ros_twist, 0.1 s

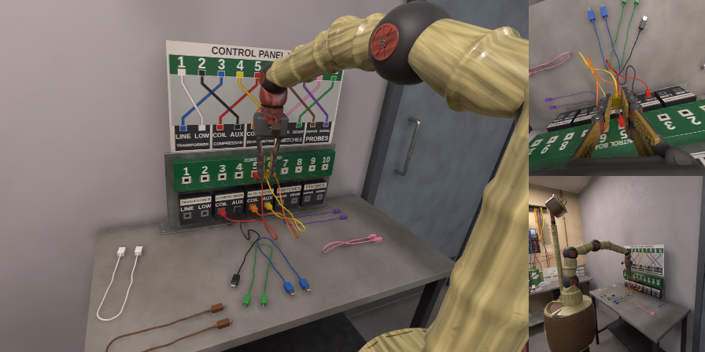R 696 104 255, 7 -2 -100, 9 100 -1, 18. Base. Camera -116 371 612, 87 -28 -40, -27 -96 8

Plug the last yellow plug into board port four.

twist: {linear: {x: 0.113, y: 0.099, z: -0.082}, angular: {x: -0.02, y: 0.01, z: 0.41}}
gripper: {position: 0.000}
cmd_vel: {linear: {x: 0.000, y: 0.000}, angular: {z: 0.00}}
